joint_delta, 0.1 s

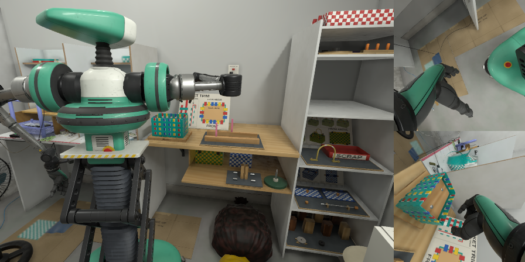R joints 99 81 -91 109 104 -41 -63, 546 -295 1063, 59 -11 -80, 27 96 6, 24, tips 15 20 125, 15 74 126, 6 44 74, -10 40 66, -21 39 59. L joints 58 83 -126 113 -159 30 -105, 146 365 639, -50 1 -87, -87 0 50, 96, tips 15 12 123, 21 -106 124, 4 -106 125, -13 -107 122, -28 -104 102. Torso joints 279. Base. Camera -808 -331 1281, 95 -3 -30, -3 -100 0

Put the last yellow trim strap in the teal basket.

done
